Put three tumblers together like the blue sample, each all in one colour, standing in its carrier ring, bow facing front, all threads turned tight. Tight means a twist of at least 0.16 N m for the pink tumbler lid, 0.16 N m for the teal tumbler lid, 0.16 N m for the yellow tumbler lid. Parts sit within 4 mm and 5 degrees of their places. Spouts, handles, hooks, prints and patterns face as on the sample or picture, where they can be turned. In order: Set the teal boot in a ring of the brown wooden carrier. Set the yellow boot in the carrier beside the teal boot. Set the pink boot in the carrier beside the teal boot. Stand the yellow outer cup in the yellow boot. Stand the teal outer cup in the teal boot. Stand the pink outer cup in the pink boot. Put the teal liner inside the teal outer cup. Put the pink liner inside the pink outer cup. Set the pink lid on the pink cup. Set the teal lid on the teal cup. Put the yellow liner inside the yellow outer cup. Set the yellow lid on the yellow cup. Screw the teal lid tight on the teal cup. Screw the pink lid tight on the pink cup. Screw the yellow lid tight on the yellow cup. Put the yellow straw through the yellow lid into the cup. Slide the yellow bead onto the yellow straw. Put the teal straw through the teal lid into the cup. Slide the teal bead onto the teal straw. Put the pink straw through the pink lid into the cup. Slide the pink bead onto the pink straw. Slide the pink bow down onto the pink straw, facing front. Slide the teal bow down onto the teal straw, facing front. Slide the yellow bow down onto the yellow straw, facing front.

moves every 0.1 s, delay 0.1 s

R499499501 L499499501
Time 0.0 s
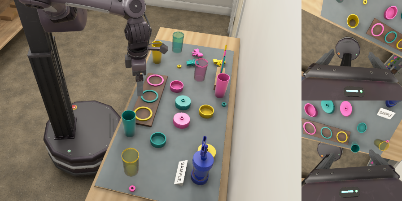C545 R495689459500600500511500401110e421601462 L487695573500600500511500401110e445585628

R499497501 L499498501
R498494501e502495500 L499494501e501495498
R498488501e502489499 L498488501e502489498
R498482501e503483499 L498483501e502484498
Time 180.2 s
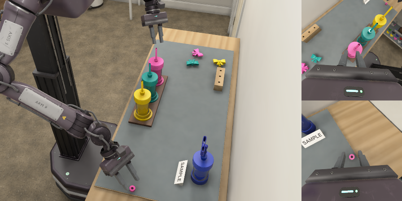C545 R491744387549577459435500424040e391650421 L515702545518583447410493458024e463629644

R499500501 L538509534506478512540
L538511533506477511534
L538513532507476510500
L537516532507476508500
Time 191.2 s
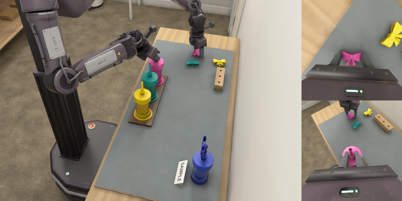C545 R511716533544577547574500432019e431667438 L570753592517598506537500407057e491651606

R499500499500500500500 L499479499499502495500
L497470497499504490500
L494463493498506486500
L490459489497507484500e472486542
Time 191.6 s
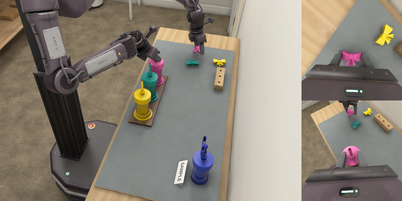C545 R512716533543577547574500432033e431667438 L570745592525597505533496406057e485651615

L487457484497507482500e473481541
Re504499499 L482459479497508481500
R499499498 L479462476498508481500
R496495495 L477464474498507480500
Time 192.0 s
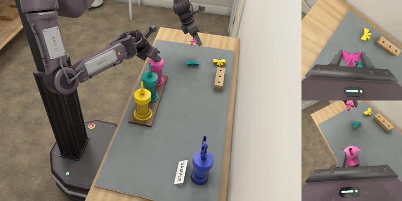C545 R511716533543577547574499432033e432667438 L565728585549587497520485403057e472643633

R490489490 L475466473498507480500
R480486487500503501500 L473468472499507480500
R471487485499508503500 L472470472500506479500
R465491479499513505500 L470471472500506479500
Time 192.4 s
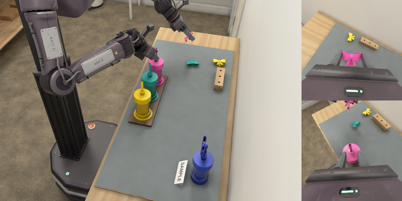C545 R507712530544577546572500431033e428665434 L555713573571569489504480402057e464634642

R461495471498517506500 L469472472500506479500
R463499464498518506500 L469474472500505479500
R468502458498519505500 L469476471501504478500
R473505454498519504500 L468478471502503478500
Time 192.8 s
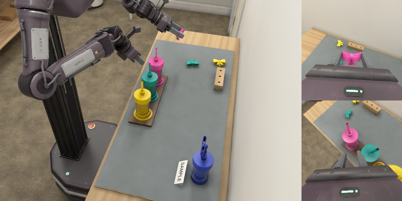C545 R492709517546582533554503416033e415660425 L541701560587545481489480403057e458640640

R476507452498519504500e485472472 L466480470502503478500
R479509451498520503500 L466482470501503478500
R481510450498520502500 L465484469501502478500e475528472
R483511450499520502500 L466487471501502480500e468525472
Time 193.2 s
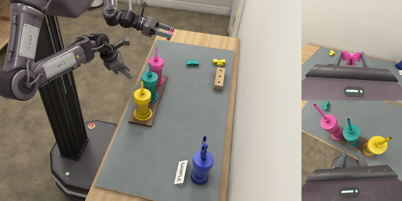C545 R482712496549586516527503404033e408648412 L528692547596516477479488403057e449653630

R486512450498520501500 L469491475501502483500e465519474
R489513449498520500500 L476496481501501486500e469513477
R491514449498520500500 L482501486500501489500e476509480
R494515450498520499500 L488504491500501492500e483507484
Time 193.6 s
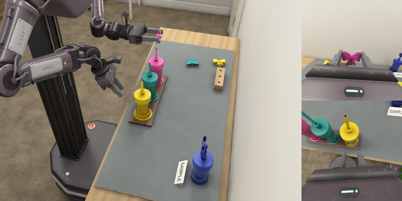C545 R476718473549587500496502400033e403637405 L515688536597491475475496403057e435662618

R496516450498519498500 L492506494500500494500e488506487
R499517450498519497500 L496505498500500496500e493503491
R502519451498520497500
R505520457498519497500
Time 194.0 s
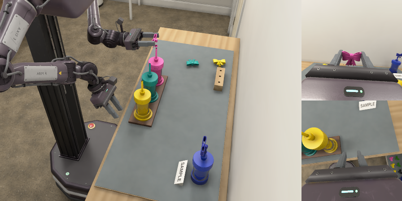C545 R475725451549585483467500406033e401631402 L511690532595482475474499403057e429664612

R508519463498516497500
R509515473499512497500
R508511483499509498500
R505505492499505499500
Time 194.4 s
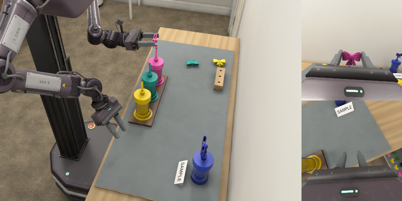C545 R478734434547583469445500417033e401633404 L511690532595482475474499403057e429664612

hold
hold
R499500502 L499500501
hold
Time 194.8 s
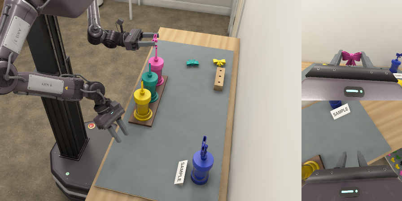C545 R480735431546582466441500419033e401635405 L511690533595482475474499403057e429664612

hold
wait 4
R499499501
L499500503
hold
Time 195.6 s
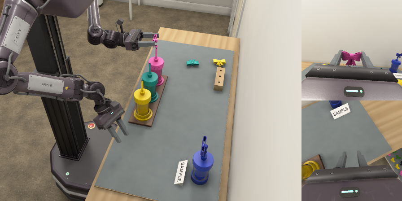C545 R480735432546582467441500419033e401635405 L511690532595482475474499403057e429664612

hold
L500500502
hold
hold
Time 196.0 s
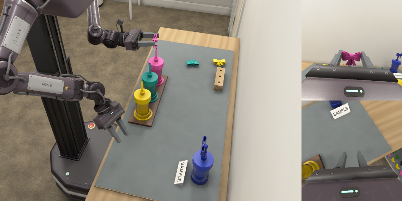C545 R480735432546582467441500419033e401635405 L511690533595482475474499403057e429664612

L500501501500501500500
L500503502501501499500
L500503502
L500503501
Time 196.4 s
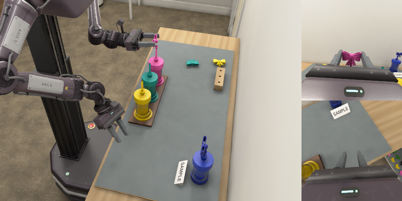C545 R480735432546582467441500419033e401635405 L512691533595481474473500404057e430664613

L499503501
L499503501
L499503501
L499504501
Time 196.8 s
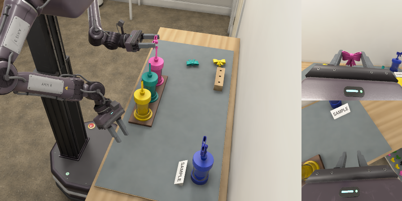C545 R480735432546582467441500419033e401635405 L512692533595481474473500404058e430664612

hold
hold
hold
L499500502500500500518
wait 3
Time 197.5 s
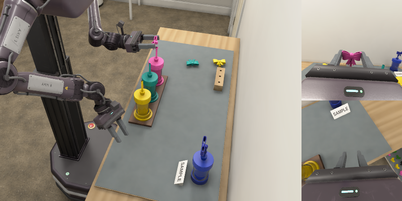C545 R480735432546582467441500419033e401635405 L512693533595481474473500404057e430665611

hold
L499500501
hold
hold
L500496501501500504500
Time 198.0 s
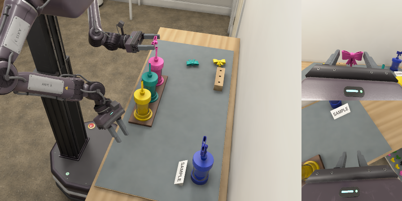C545 R480735432546582467441500419033e401635405 L512694533595481474473500404075e429665611

L500494501502500508500
L500492502503499513500
L500490502505499518500
L500491501506499520500
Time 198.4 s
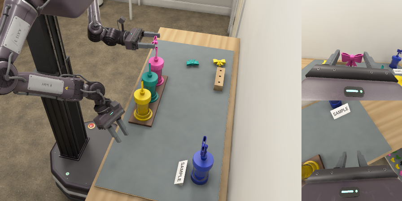C545 R480735432546582467441500419033e401635405 L512692533596493474474499403075e429662616

L499493501506499521460
L500495501506499521460
L500498501506499521460e501501499
L500499501505499519500
